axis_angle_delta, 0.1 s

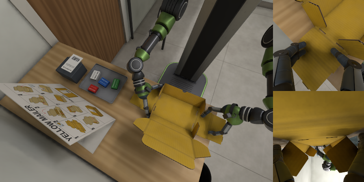R 533 -103 12, -3 76 -64, -100 -5 0, 126, tips 0 -103 127, 12 100 130, -12 103 128. L 521 159 22, 47 -42 -78, -74 -67 -8, 66, tips 0 42 146, 12 -40 146, -12 -42 146. Base. Camera 772 -70 670, -34 -24 -91, -49 87 -5

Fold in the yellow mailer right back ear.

right position: 0.0 0.1 -0.1; rotation: 0.15 0.28 -0.95 0.2; thumb: 0.0 0.2 0.1; index: 0.0 -0.1 0.1; middle: 0.0 -0.1 0.1
left position: -0.2 -0.1 -1.4; rotation: 0.97 -0.18 0.14 1.7; gripper: 7.0; thumb: 0.0 0.4 0.1; index: 0.0 0.0 0.0; middle: 0.0 0.1 0.0
base: 0.0 0.0 0.0
